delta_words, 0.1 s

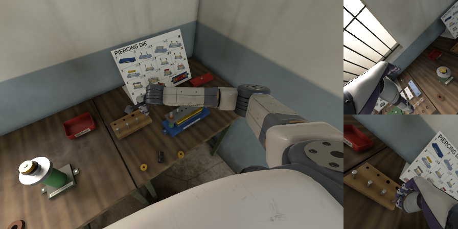R -130 582 448, 0 100 0, -57 0 82, 4, tips 15 37 125, 24 55 126, 7 57 126, -10 40 63, -21 39 56. L -595 133 -3, 0 100 0, 41 0 -91, 96, tips 15 12 123, 21 -106 124, 4 -106 125, -13 -107 122, -28 -104 102. Base. Head -24 53. Camera 1513, 0 80 60, 100 0 0

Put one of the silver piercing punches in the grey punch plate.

R up 35 tipaway 0 close 4t501505499i500497499m500497499r500501498l500501498 L right 0
